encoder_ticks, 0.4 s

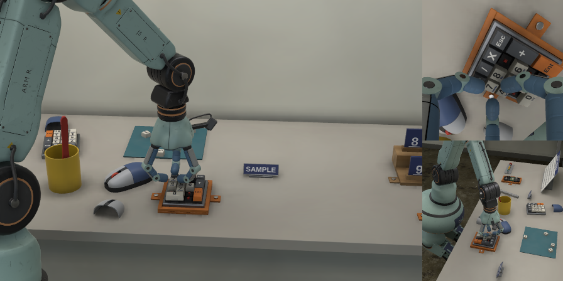R joints 38 11 119 11 41 134, 306 -244 838, 0 0 -100, -100 -1 0, 24, tips 0 -20 132, 18 10 133, -17 10 133. Torso joints 145. Base. Camera -994 -470 1592, 89 10 -45, 11 -99 0
2477,2178,3400,2171,2515,3573,24,0,-20,132,18,10,133,-17,10,133,145,0,0,2048

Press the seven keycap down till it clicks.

2477,2179,3400,2172,2515,3573,7,0,-12,133,9,5,133,-9,5,133,145,0,0,2048
